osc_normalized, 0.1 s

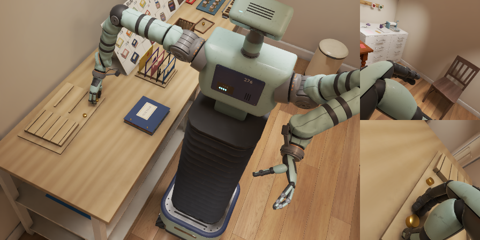R 91 -627 21, 0 -1 -100, 100 1 0, 29, tips 13 18 105, 20 60 105, 6 60 105. L 497 205 498, 68 -58 -44, -61 -78 9, 81, tips 13 10 103, 18 -89 104, 3 -89 105. Base. Camera 1059 99 1322, -62 -18 -76, -41 90 11

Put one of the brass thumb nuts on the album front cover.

[0.000, 0.000, 0.000, 0.000, 0.000, 0.000, 0.51, 0.000, 0.013, 0.000, 0.000, -0.013, 0.000, 0.000, -0.013, 0.000, 0.000, 0.000, 0.000, 0.000, 0.000, 0.000, -1.00, 0.000, 0.000, 0.000, 0.000, 0.000, 0.000, 0.000, 0.000, 0.000, 0.000, 0.000, 0.000]
